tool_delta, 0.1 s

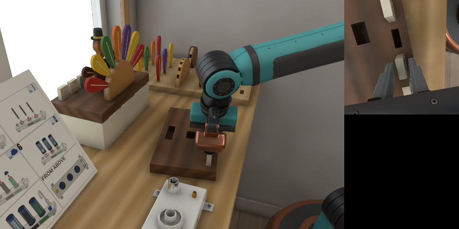R 115 492 681, 4 98 21, 99 0 -17, 24. Base. Camera 554, 1 51 86, 100 -3 0

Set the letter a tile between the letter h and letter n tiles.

R505500482500500500500 B500500500
